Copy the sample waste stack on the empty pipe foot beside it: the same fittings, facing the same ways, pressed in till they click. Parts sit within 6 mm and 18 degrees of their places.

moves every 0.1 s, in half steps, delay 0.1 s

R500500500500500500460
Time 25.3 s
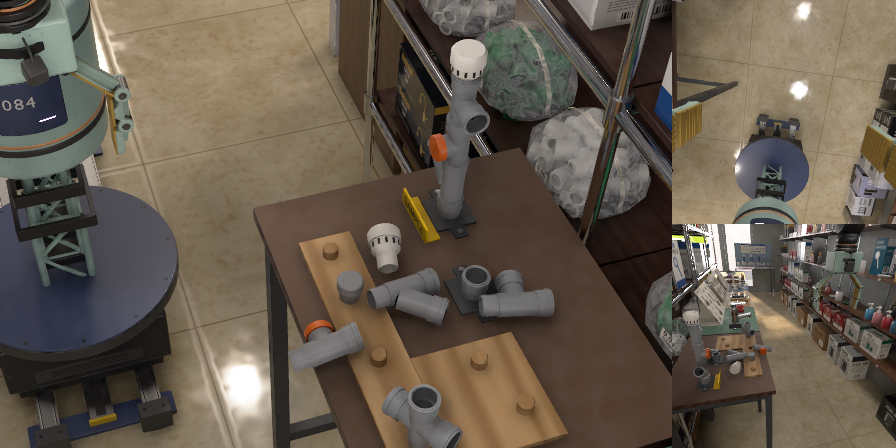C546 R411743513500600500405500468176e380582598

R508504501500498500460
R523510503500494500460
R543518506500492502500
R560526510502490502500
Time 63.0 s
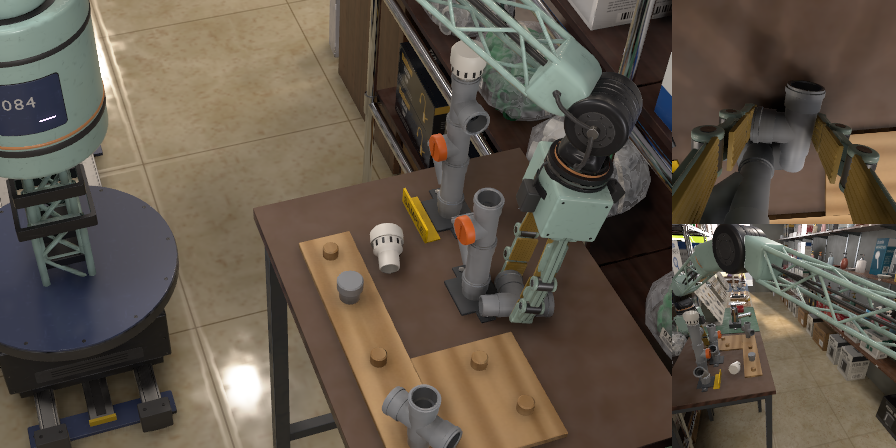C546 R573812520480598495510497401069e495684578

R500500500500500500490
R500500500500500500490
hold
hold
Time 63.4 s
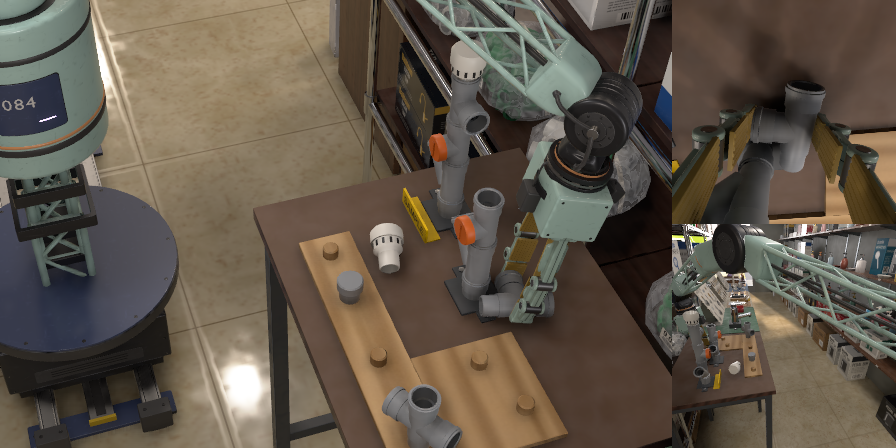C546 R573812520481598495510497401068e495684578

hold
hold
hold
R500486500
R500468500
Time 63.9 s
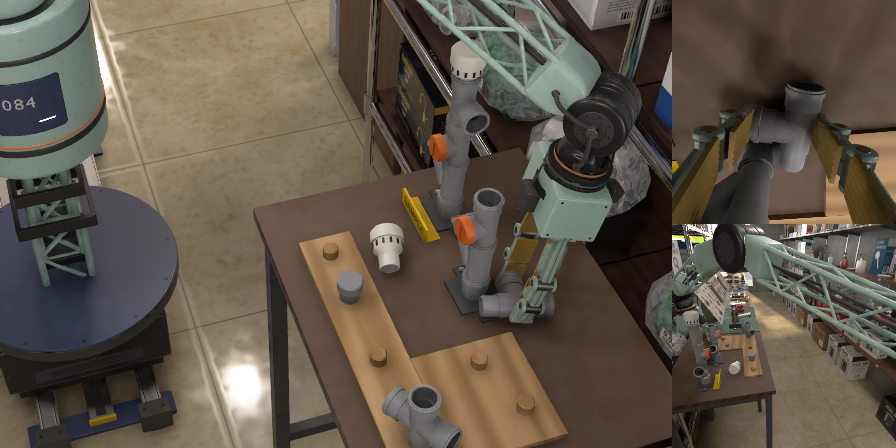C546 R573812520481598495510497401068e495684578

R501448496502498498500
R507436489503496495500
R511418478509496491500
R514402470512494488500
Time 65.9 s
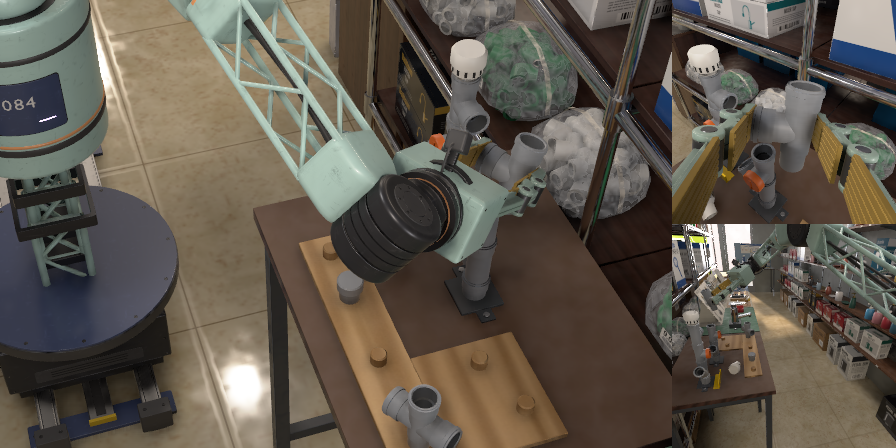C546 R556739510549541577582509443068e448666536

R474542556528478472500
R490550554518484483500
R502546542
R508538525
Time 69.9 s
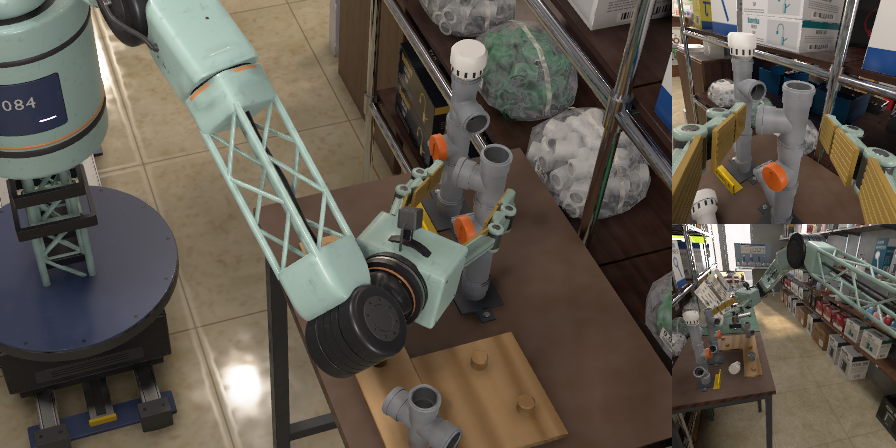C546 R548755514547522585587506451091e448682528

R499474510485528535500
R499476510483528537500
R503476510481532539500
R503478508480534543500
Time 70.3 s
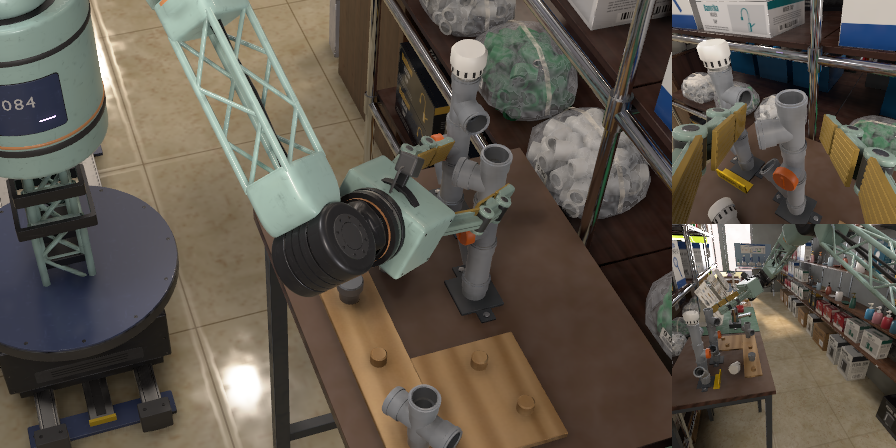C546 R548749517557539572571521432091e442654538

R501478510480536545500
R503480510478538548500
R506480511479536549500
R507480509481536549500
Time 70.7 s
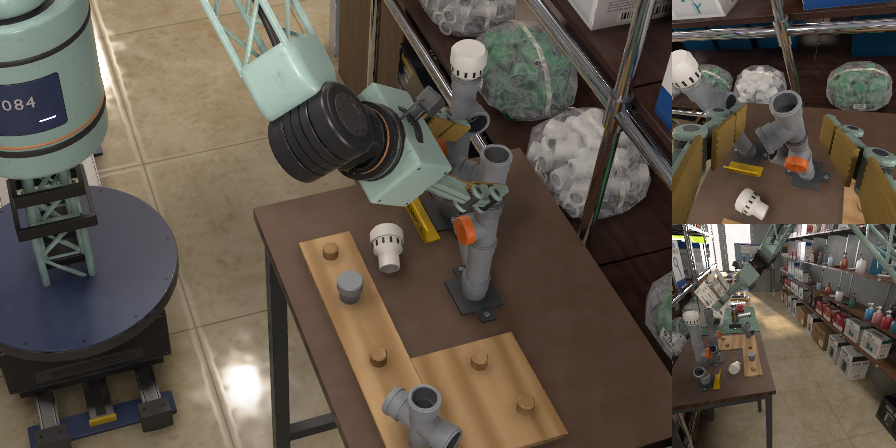C546 R549746519559561553545530416091e438629556

R509484507480536545500
R509484509480534543500
R511484508482532541500
R513486508484532541500
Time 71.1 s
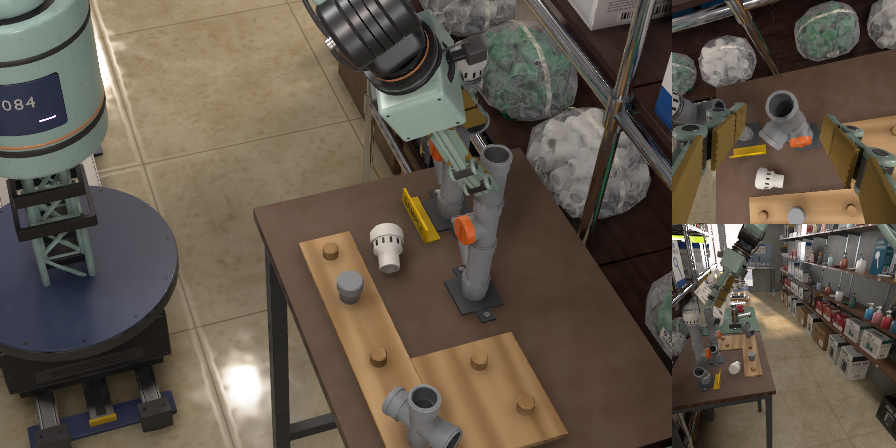C546 R550741521543586528505528404091e440617573

R513486508484532541500
R518486512484532541500
R522488513484532541500
R526498512485530538500
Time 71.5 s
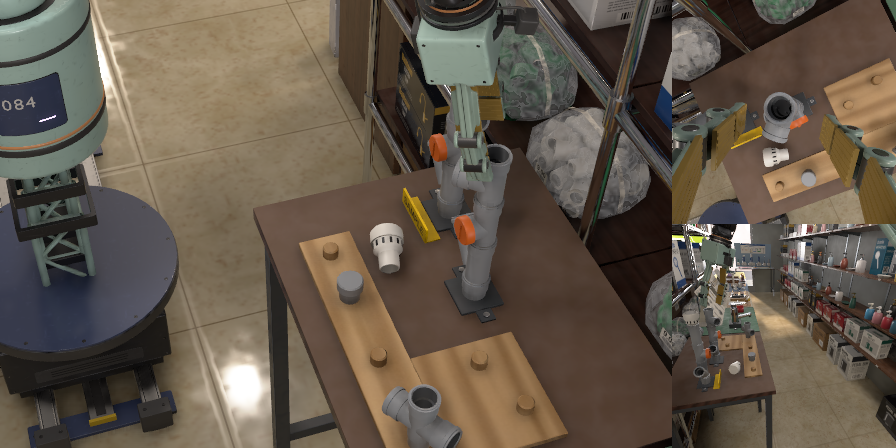C546 R553737523521597511474516405091e448616584

R526508512486524532500
R517510506491514520500
hold
R498502500
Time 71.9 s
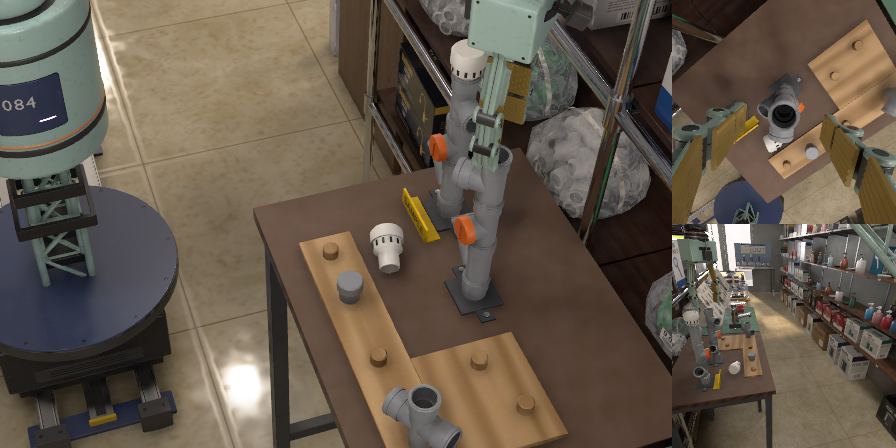C546 R558737525501600500455501411091e461625588

hold
hold
hold
R500524500500498500473
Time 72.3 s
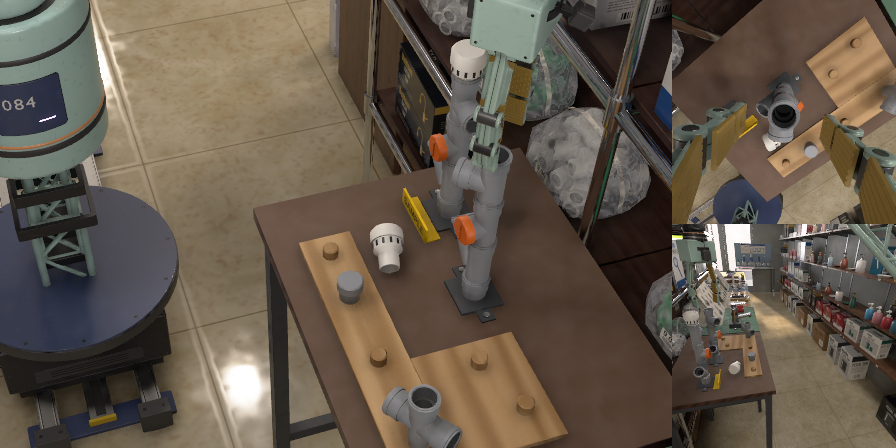C546 R558738525500600500455500411091e462625588

R500548500500496500500
R502554500
R502538500
R500526500
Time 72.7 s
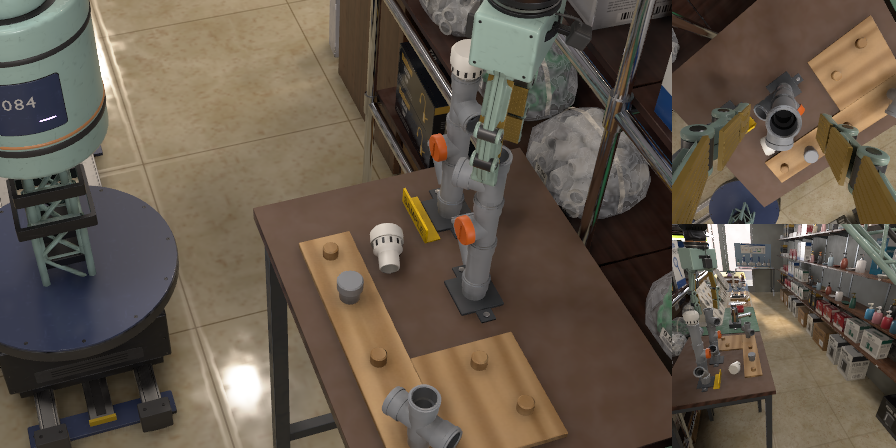C546 R558746525500600500457500410075e464627587

R500520500
R498510500
hold
hold
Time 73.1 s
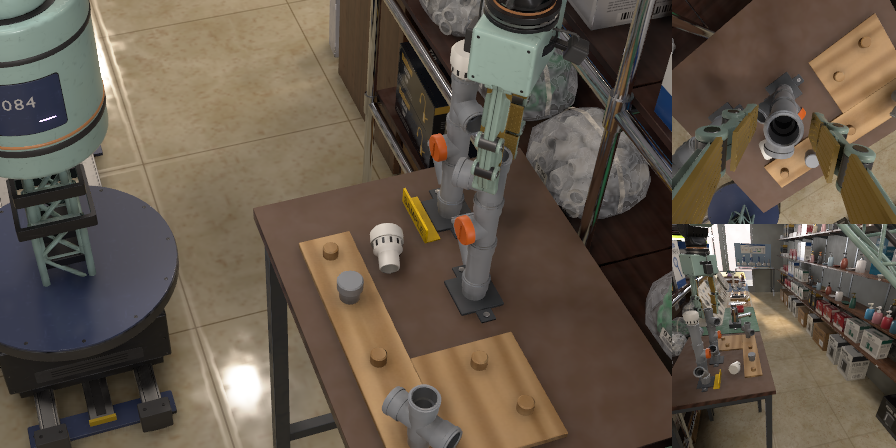C546 R558750525500600500456500410064e464628586

hold
R502500500500500500460
R502500500500500500460
R500500500500500500460
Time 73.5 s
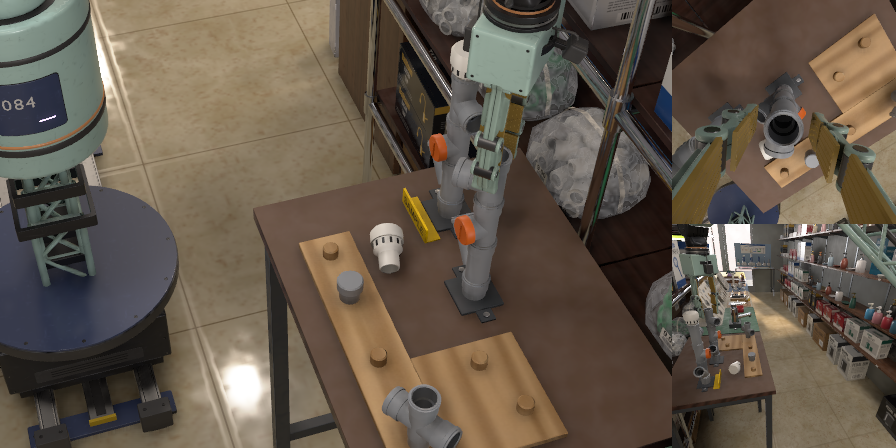C546 R558750525500600500456500410064e464628587

R498500500500500500460
R500500500500500500460
R500500500500500500490
R500500500500500500490
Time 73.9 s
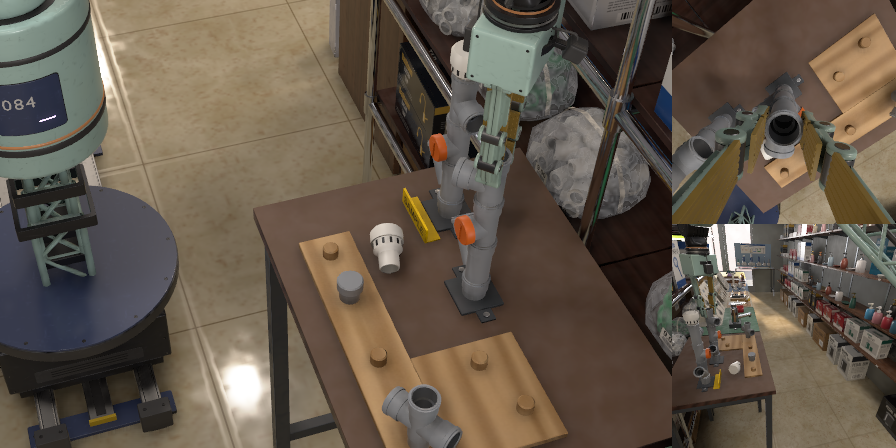C546 R558750525500600500456500410038e464628587

R500500500500500500490
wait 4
R500500500500470500500
R500500500500438500500
R500500500500424500500
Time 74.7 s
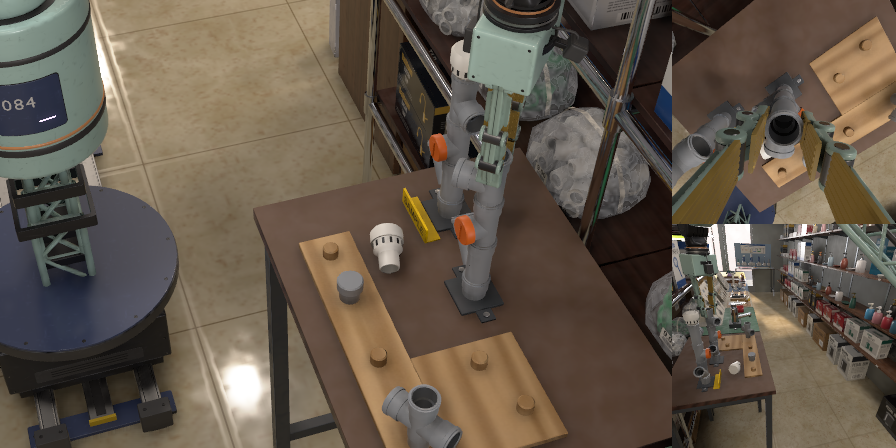C546 R558750525500600500459500409038e464628587

R500500500500422500500
R500500500500422500500
R500500500500422500500
R500500500500422500500
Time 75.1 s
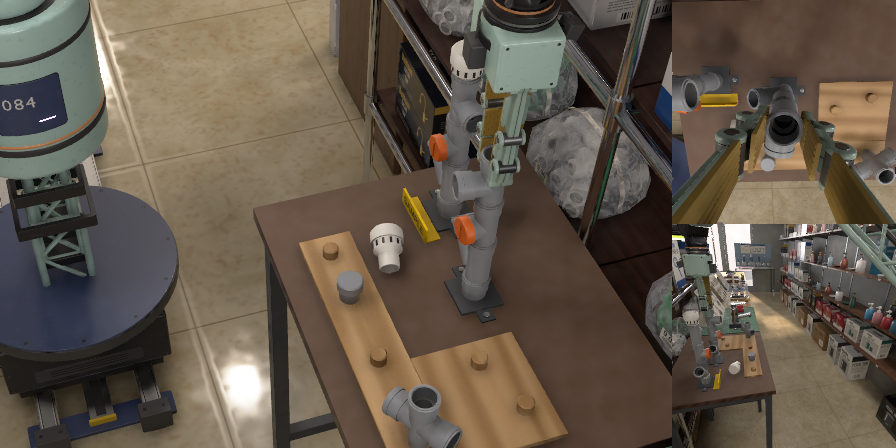C546 R558750525500600500524500403038e464628587

R500500500500422500500
R500500500500422500500
R500500500500422500500
R500500500500422500500
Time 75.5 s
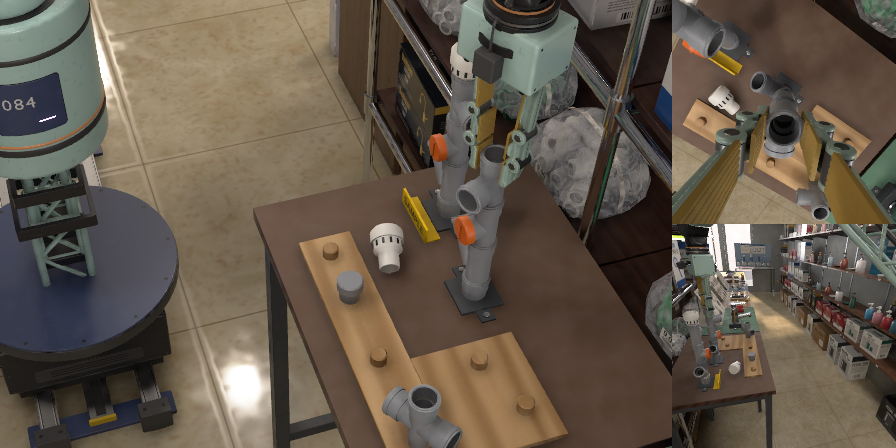C546 R558750525500600500576500435038e464628586

R500500500500422500500
R500500500500422500500
R500500500500424500500
R500500500500426500500
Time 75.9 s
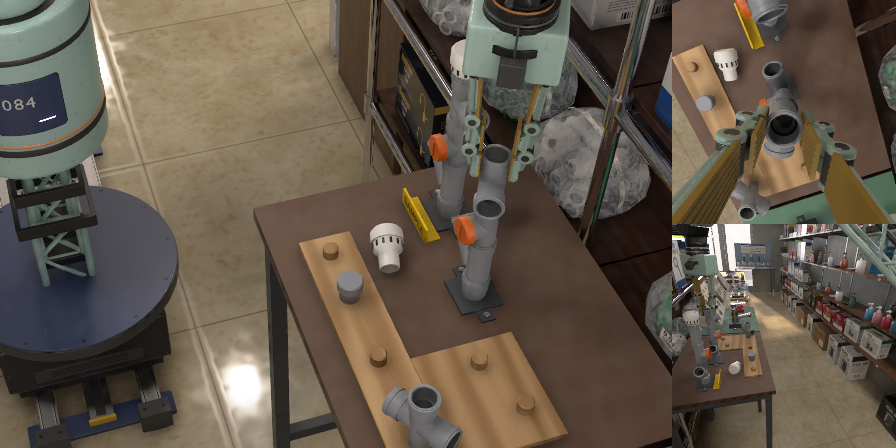C546 R558750525500600500599500490038e464628586

R500500500500438500500
R500500500500468500500
hold
hold
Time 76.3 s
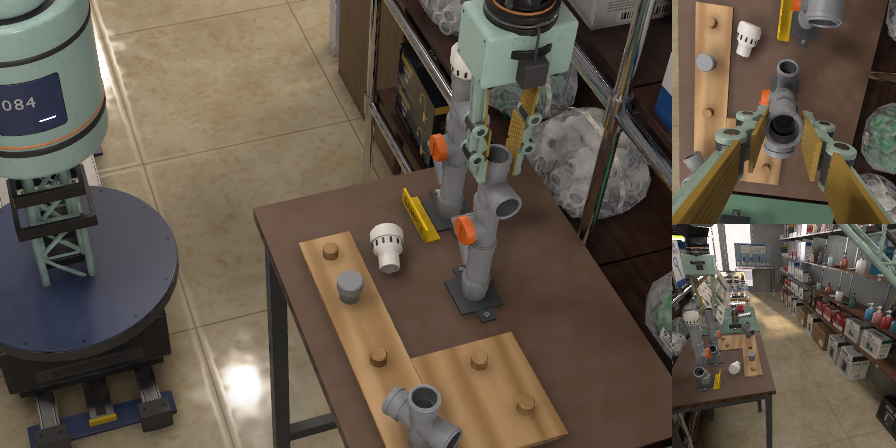C546 R558750525500600500594500533038e464628586

R500506500
R500512500
R500516500
R500520500
R500524500
R500526500
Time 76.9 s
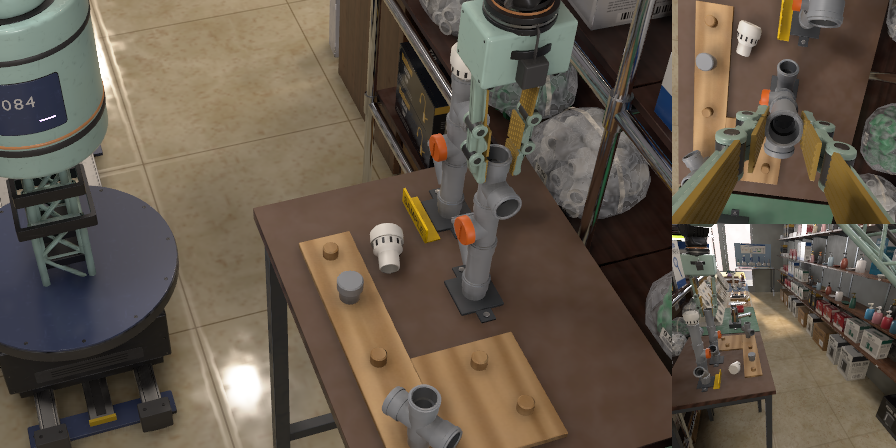C546 R558750525500600500595500533038e464628586

hold
hold
R500510500
R500496500
R500494500
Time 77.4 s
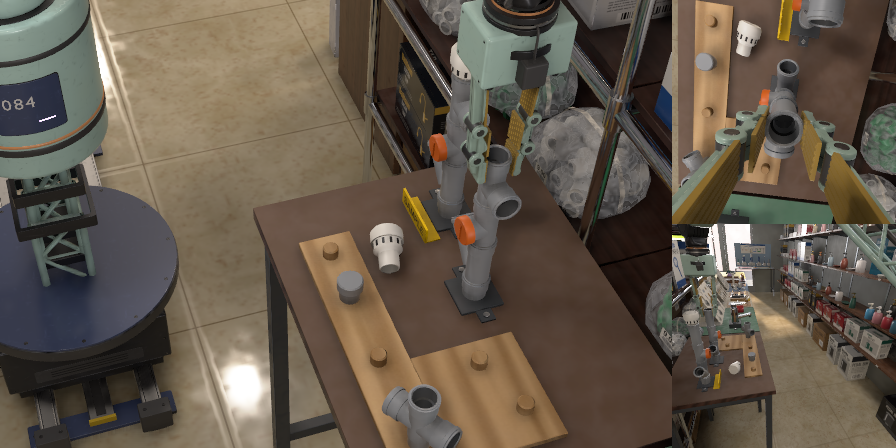C546 R558750525500600500595500533038e464628586

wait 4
R500500500
hold
hold
hold
R500500500500500500538
hold
hold
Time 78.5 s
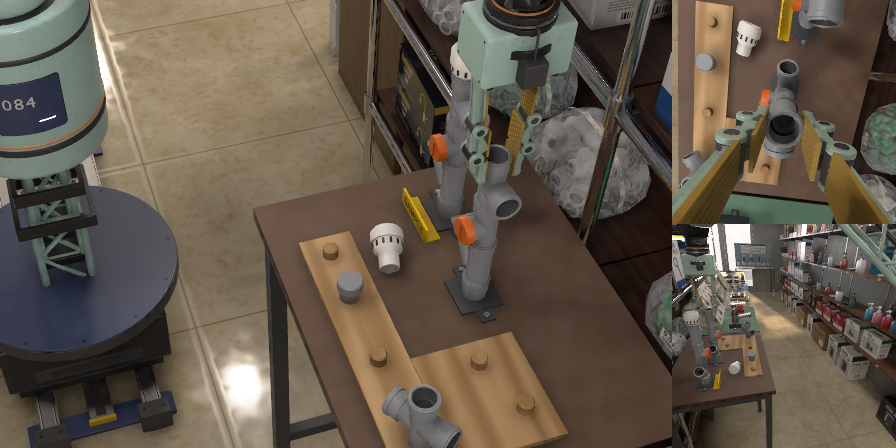C546 R558750525500600500595500533038e464628586

hold
hold
hold
hold
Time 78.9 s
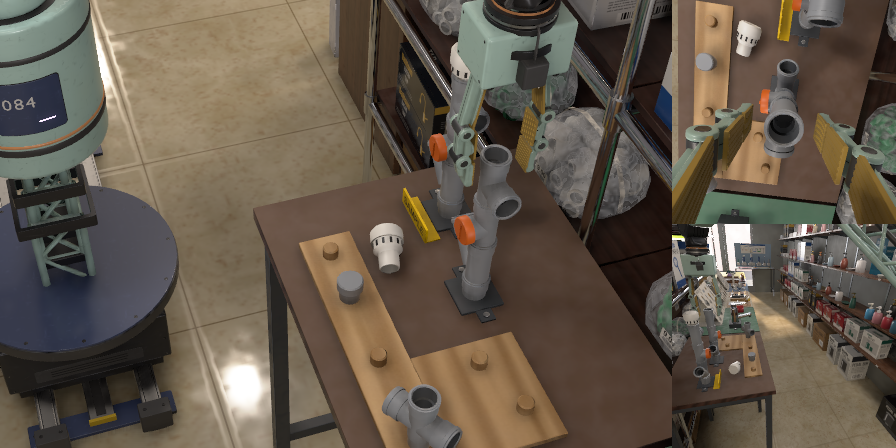C546 R558750525500600500595500533076e464628586

hold
R500480500
R500458500
R497440505
R490440512500502500500
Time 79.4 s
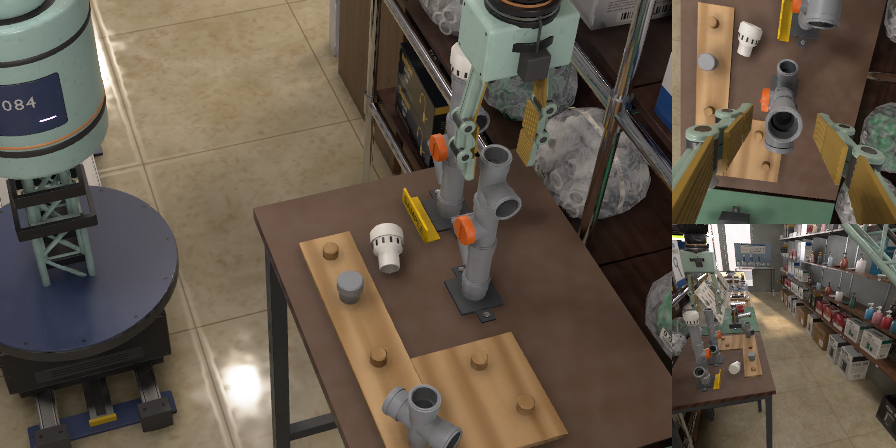C546 R558747525500600500595500533076e463627587

R461462538500506502500
R432494560502508502500
R420532562502512500500
R418560550504516501500
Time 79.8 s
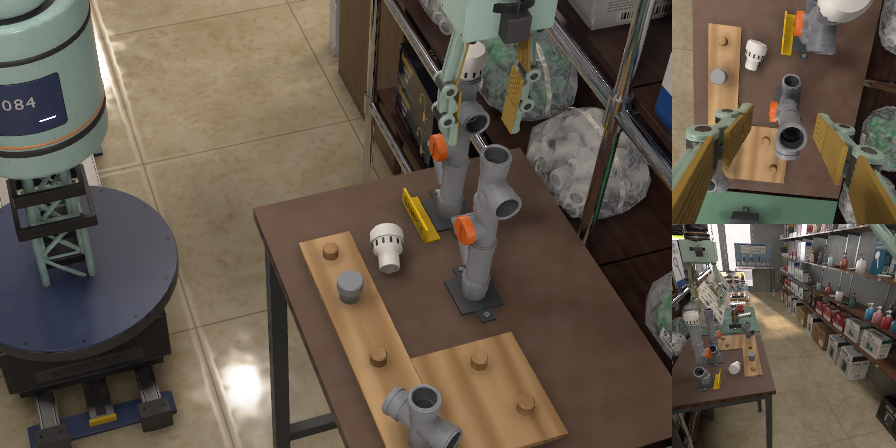C546 R552738531500600500595500530076e455616593

R422582537507516503500
R431594528507516503500
R442602520505516503500
R456610514505514503500
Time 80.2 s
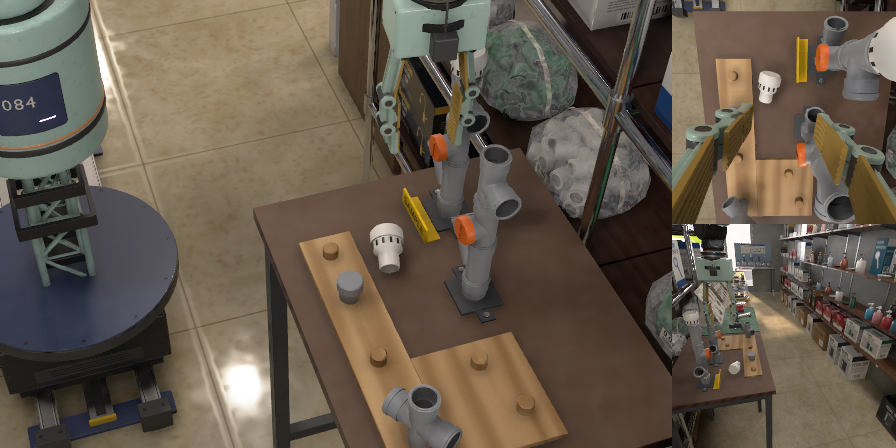C546 R533755542501600502599499517076e448609596

R469614512504512501500
R479612509502508500500
R489600510500504500500
R497586508500502500500
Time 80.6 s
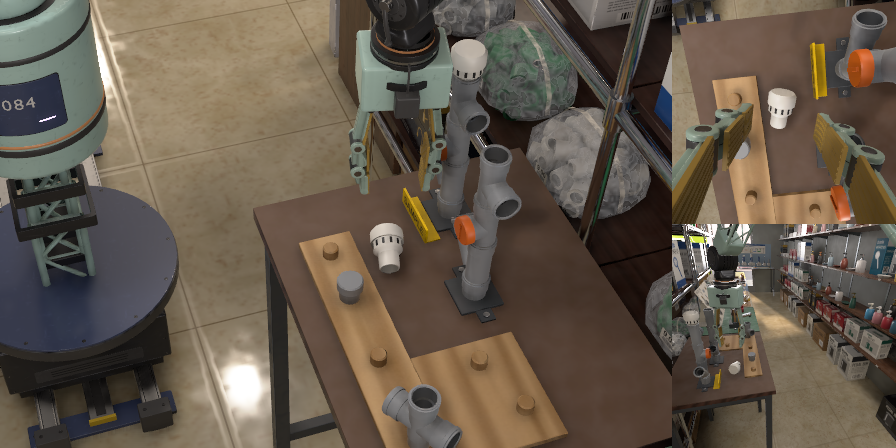C546 R526780545500600505600499508076e453616591

R501562506
R498544502
R498522502
hold
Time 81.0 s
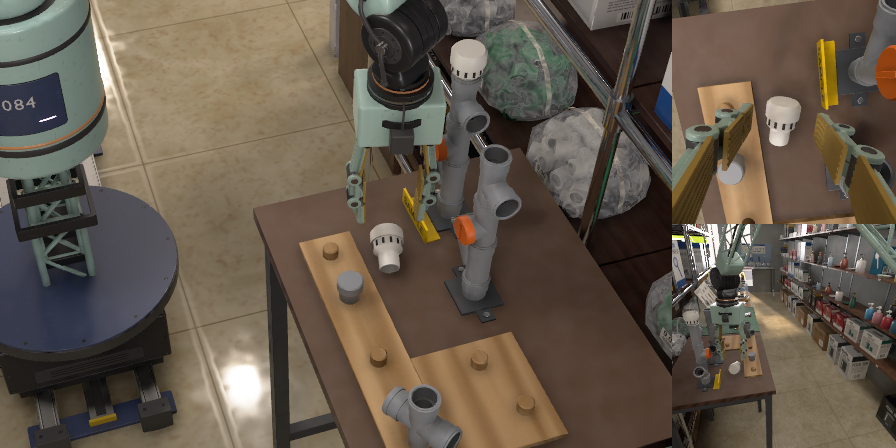C546 R525795546500600505600500507076e459624587

R500498500
hold
R500506500
R500530502
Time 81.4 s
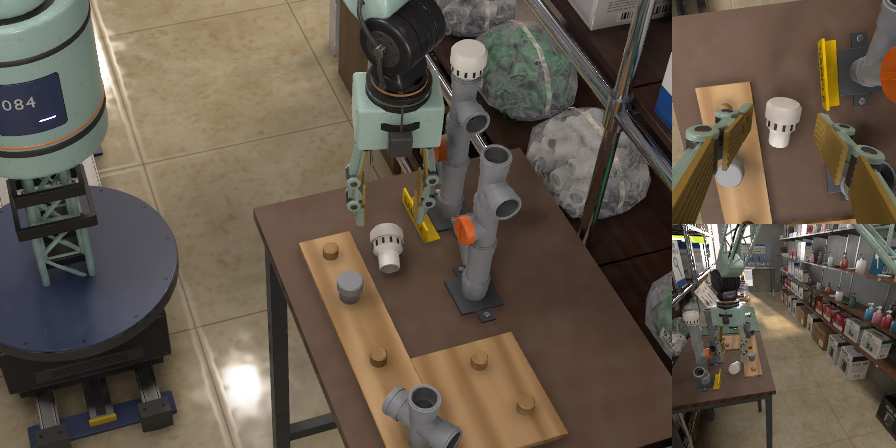C546 R525796546500600505600499507076e460624587

R498554502498502500500
R500558502
R500546502
R500534502
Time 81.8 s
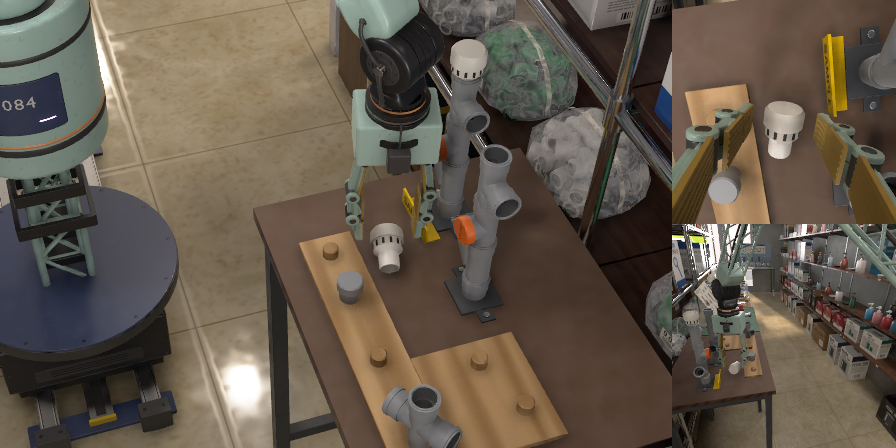C546 R525805547500600504600500506076e464629585

R500524502
hold
hold
hold
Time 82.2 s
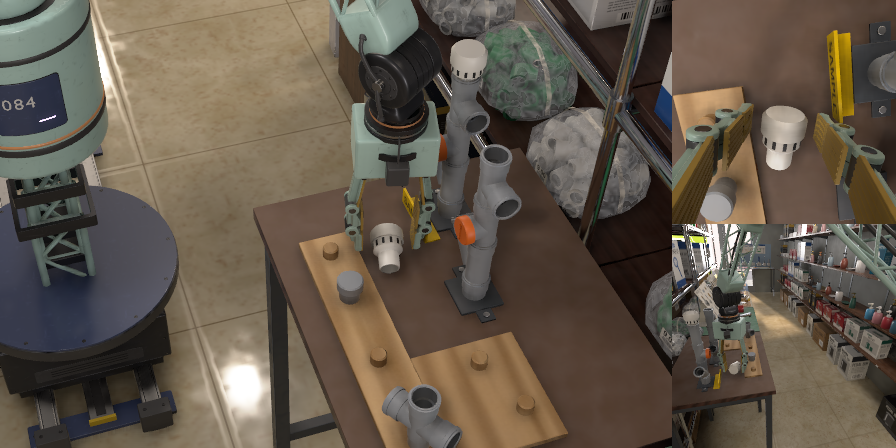C546 R525811547500600504600500506076e466632583

hold
R500502500500500500460
R500502500500500500460
R500500500500500500460
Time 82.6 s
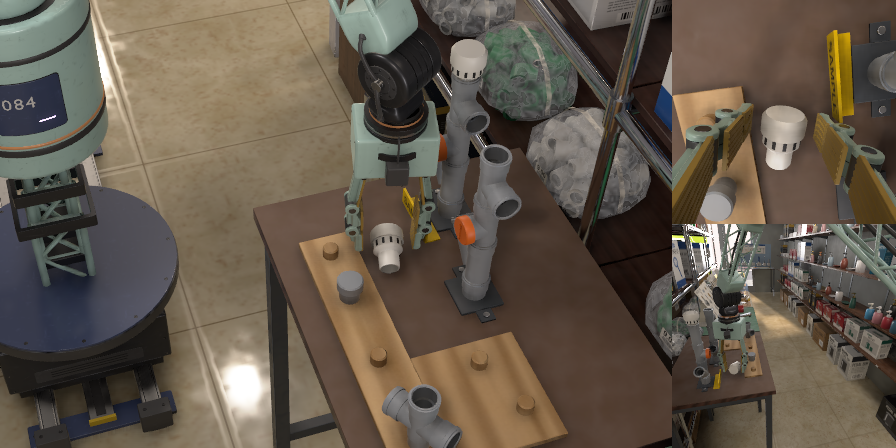C546 R525811547500600504600499506076e466632583

hold
hold
hold
hold
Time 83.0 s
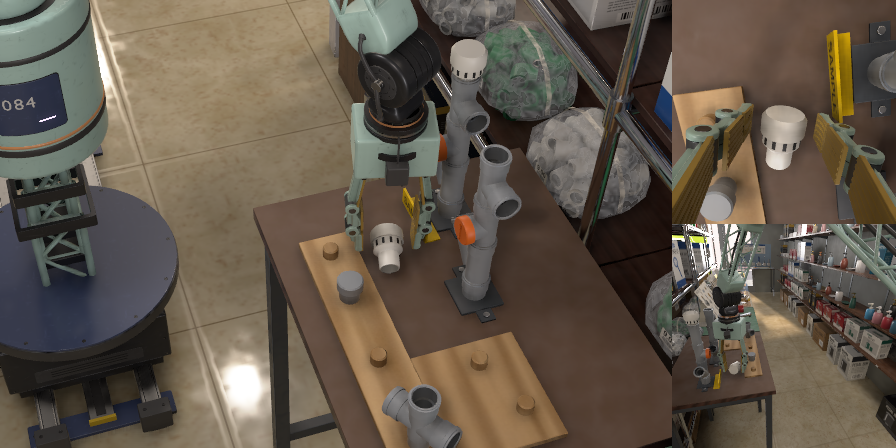C546 R525811547500600504600499506075e466632584

R500500500500500500460
R500500500500500500460
R500500500500500500490
R500500500500500500490
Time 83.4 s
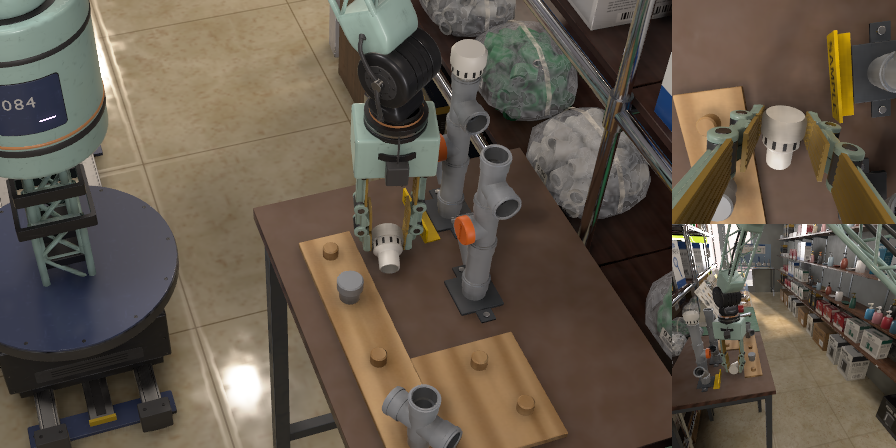C546 R525811547500600504600499506049e466632583

R500500500500500500490
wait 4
R500486500
R500468500
R502446502504502499500
R504432501510504497500
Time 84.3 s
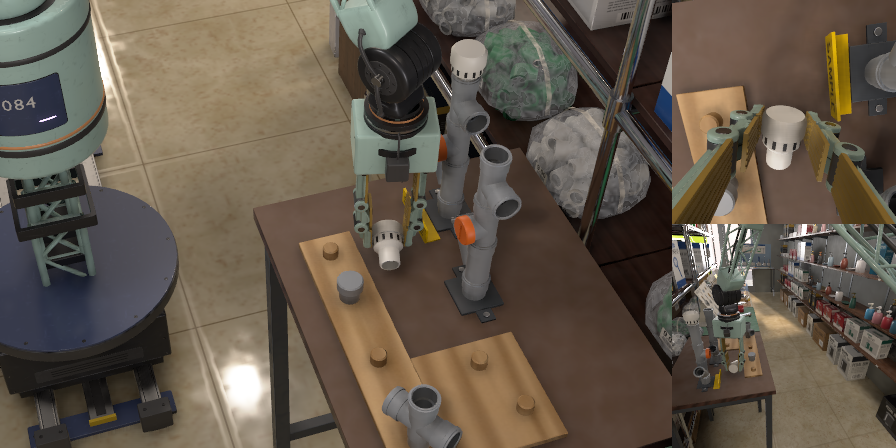C546 R525808547501600504600499506049e465630584

R510412503517510493500
R516396502527518488500
R520386497538524484500
R523386493546526479500
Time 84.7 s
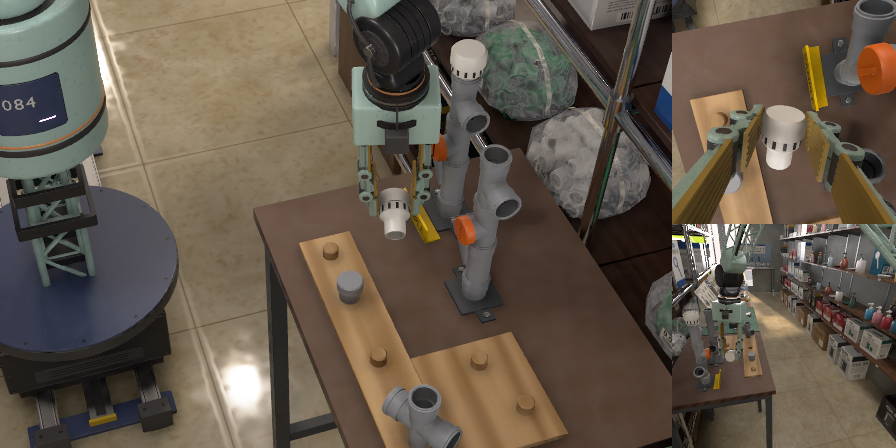C546 R527789548506599513600494498049e455621585

R527392490551528477500
R528394486553532474500
R528402482553532474500
R527406480553532472500
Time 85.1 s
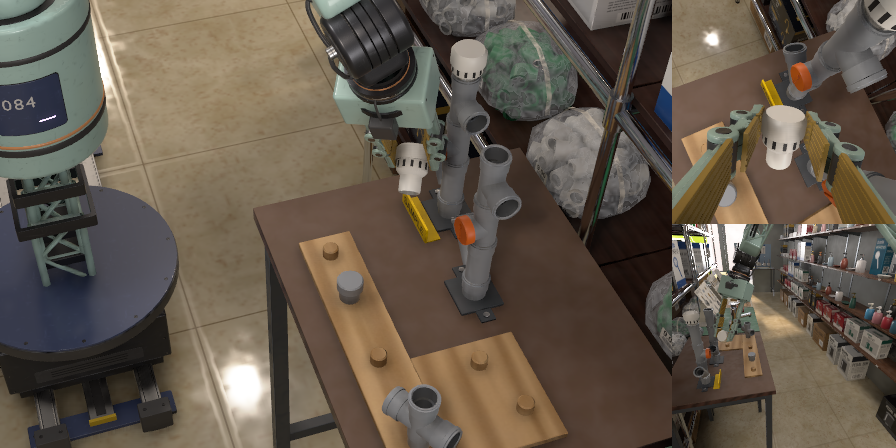C546 R533765546526588539595484472049e443617576

R531410475553532472500
R530412471553532472500
R534416467553532472500
R539418462553534472500
